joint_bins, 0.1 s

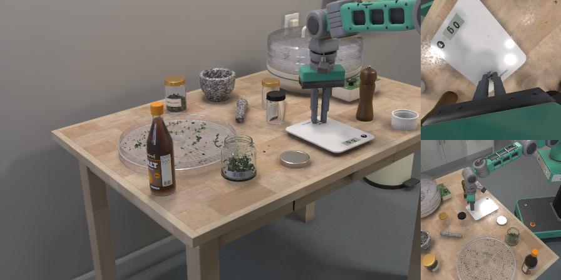R joints -21 87 -3 26 3 68 -157, 702 242 30, 4 0 -100, 6 100 0, 14. Torso joints 469. Camera -655 699 623, 90 -11 -42, -13 -99 -3

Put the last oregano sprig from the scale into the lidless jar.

128 112 135 140 128 124 130 32 128
